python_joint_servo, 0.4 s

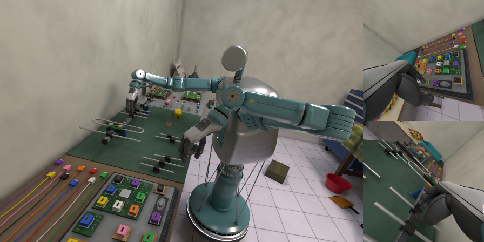R joints 91 14 -54 47 86 -79 -48, 671 -88 902, 1 1 -100, 26 96 1, 22, tips 15 26 125, 24 63 125, 7 64 125. L joints 61 120 -33 131 86 -68 58, 385 471 1017, 0 0 -100, -86 -50 0, 21, tips 15 -22 124, 15 -72 125, 7 -43 74. Torso joints 192. Base. Camera 490 955 1376, -11 -89 -44, -99 5 14
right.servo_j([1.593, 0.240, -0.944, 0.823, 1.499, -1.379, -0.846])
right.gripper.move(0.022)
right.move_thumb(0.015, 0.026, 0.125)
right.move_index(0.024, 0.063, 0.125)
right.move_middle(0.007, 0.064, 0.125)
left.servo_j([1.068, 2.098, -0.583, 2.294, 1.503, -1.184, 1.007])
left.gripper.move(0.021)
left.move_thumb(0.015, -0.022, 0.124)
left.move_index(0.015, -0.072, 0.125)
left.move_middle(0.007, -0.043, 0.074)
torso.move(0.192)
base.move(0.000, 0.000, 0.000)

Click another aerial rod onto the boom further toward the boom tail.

right.servo_j([1.588, 0.273, -0.980, 0.838, 1.542, -1.369, -0.887])
right.gripper.move(0.008)
right.move_thumb(0.015, 0.037, 0.123)
right.move_index(0.023, 0.057, 0.124)
right.move_middle(0.006, 0.057, 0.124)
left.servo_j([1.066, 2.096, -0.583, 2.293, 1.502, -1.184, 1.008])
left.move_index(0.015, -0.072, 0.126)
